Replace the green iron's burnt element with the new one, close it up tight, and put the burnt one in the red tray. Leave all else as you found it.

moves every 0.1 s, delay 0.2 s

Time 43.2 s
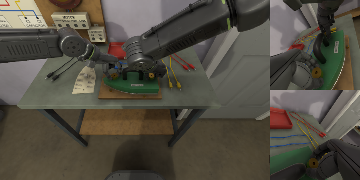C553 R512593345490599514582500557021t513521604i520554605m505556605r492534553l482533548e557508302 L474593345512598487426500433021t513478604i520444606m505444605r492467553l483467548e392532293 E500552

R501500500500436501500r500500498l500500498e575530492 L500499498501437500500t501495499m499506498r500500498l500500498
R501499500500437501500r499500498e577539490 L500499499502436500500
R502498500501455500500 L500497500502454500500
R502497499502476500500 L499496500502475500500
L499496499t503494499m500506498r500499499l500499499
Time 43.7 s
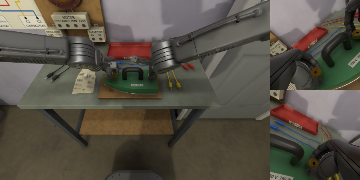C553 R512593345483598501513501599021t514521604i520554606m505555605r492534550l482533545e582516298 L474593344517599499500499400021t511477604i520444606m505442606r492467550l482467545e399527297 E500552

Rt498508498r500501499l500501499
R501498499
R501498499 L500496499
R501496499 L500495498t502493498m500503499r499499499l500499500
R501494500 L500494499
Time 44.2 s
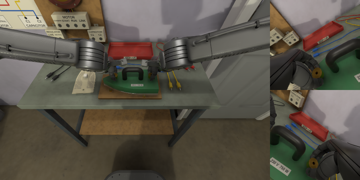C553 R512592344483599500500500600021t514521604i520554606m505556605r491534549l482534544e585517297 L474592344517599503514500401021t512478604i520445606m505444605r492466549l482466544e401526298 E500552

R501491500 L500492499
R500491499 L500491499
R500493499 L500493499
L500495499
R500498499 L500498499t499493498r500499500
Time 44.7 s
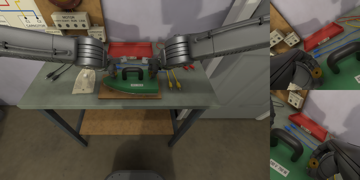C553 R513590345483598500500500600021t512522604i520554606m505556605r492534549l482534544e586516296 L474590344517599503514500401021t513478604i520445606m505445605r491465548l482465544e400525298 E500552

Rt502508499m500496499r500501499l500501500
hold
hold
hold
hold
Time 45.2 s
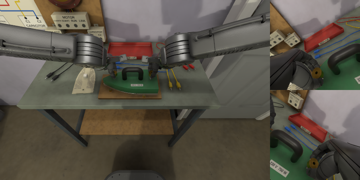C553 R512589345483598500500500600021t513522605i520554606m505556605r492535548l482535544e586516296 L474589344517599503514500401021t512478604i520445606m505445605r491464548l482465544e400525298 E500552

R499499499
hold
hold
hold
R506492501 L498493502
R513487503500498500500 L495488507500501500500
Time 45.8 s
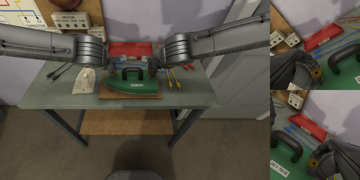C553 R512589345483598500500500600021t513522605i520554606m505556605r492535548l482535544e585516296 L474589344517599503514500401021t512478604i520445606m505445605r491464548l482465544e400525298 E500552

R525491508500495500500 L490492516500503500500
R537503513500493500500e534521486 L484502524501504500500
R548514518501491499500e540536485 L479514533501505501500
R556522521501490499500e543542481 L475522539501506501500
R559524522501489499500e538540479 L474524541501506501500
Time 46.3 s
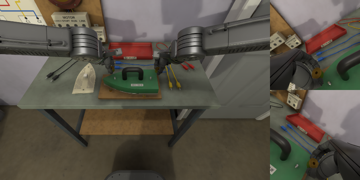C552 R523588349483599499493500600021t513522605i520554606m505556605r492535548l482535544e596521291 L470589352517599502510500400021t512478604i520445606m505445605r491464548l482465544e397527296 E500552

R559524521501490499500e531536480 L474524539501506501500
R554523520501490499500 L477524533501505500500
R547523517502491498500 L482525527502505500500
R535525512 L488526518
R523526508501496499500 L492525510
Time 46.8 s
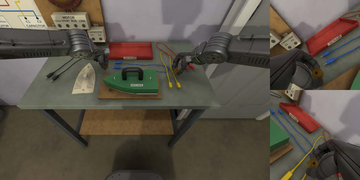C553 R544597357484599498479499598021t513522605i520554606m505556605r492535548l482535544e607533284 L460598366516599501502501400021t512478604i520445606m505445605r491464548l482465544e396532297 E500552

R512524503 L496520504
R504519501 L498515501
R501511499 L500509499500500500500
R499505499 L500504499
hold
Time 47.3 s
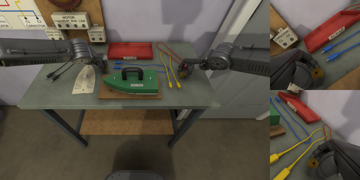C553 R552607360485599498475499597021t513522605i520554606m505556605r492535548l482535544e609539282 L458607371516599502500502400021t512478604i520445606m505445605r491464548l482465544e396538299 E500552

hold
R500501499t500506499i499497499m500497499 Lt501495500i500503499m500502500
Rt500502500i500499500m500499500 Lt500498500i500501500m500501500
Rt500499500i500501500m500501500 Lt500501500i500499500m500499500
Rt500499500i500501500m500502500 Li500498500
